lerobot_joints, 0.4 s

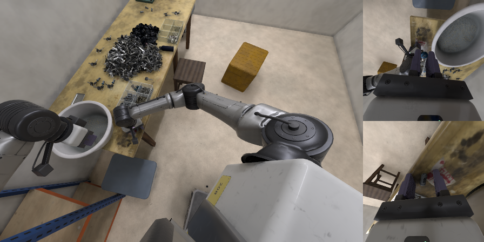R joints 54 18 -72 84 55 -91 79, 525 -51 765, 0 0 -100, 33 94 0, 42. L joints 89 29 -85 102 90 -94 3, 508 84 1010, 0 0 -100, 94 34 0, 15. Torso joints 299. Camera 195 -44 1422, 23 -28 -93, -78 -62 0
{"right_j1.pos": 53.8, "right_j2.pos": 17.8, "right_j3.pos": -71.8, "right_j4.pos": 84.0, "right_j5.pos": 55.3, "right_j6.pos": -91.3, "right_j7.pos": 79.4, "right_grip.pos": 45, "left_j1.pos": 89.5, "left_j2.pos": 28.6, "left_j3.pos": -85.1, "left_j4.pos": 101.9, "left_j5.pos": 90.3, "left_j6.pos": -94.5, "left_j7.pos": 3.0, "left_grip.pos": 16, "t1.pos": 299.2}

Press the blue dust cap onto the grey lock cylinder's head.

{"right_j1.pos": 51.2, "right_j2.pos": 16.6, "right_j3.pos": -69.1, "right_j4.pos": 85.3, "right_j5.pos": 52.5, "right_j6.pos": -93.6, "right_j7.pos": 101.1, "right_grip.pos": 45, "left_j1.pos": 89.5, "left_j2.pos": 28.6, "left_j3.pos": -85.0, "left_j4.pos": 101.9, "left_j5.pos": 90.3, "left_j6.pos": -94.5, "left_j7.pos": 3.0, "left_grip.pos": 0, "t1.pos": 298.6}
